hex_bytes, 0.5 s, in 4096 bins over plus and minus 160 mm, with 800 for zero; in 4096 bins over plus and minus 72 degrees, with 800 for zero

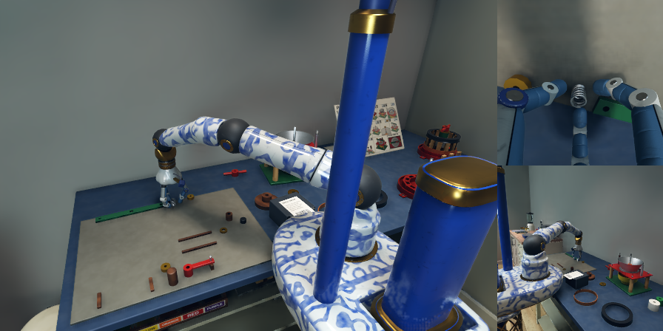R -290 657 958, 0 100 0, -98 0 -22, 36, tips 0 -26 147, 22 13 147, -22 13 147. Base. Camera 686, 0 47 88, 100 0 0

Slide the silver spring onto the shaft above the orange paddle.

800800800800800800D8580087F7FD7977C87FD8697C27FD800800800
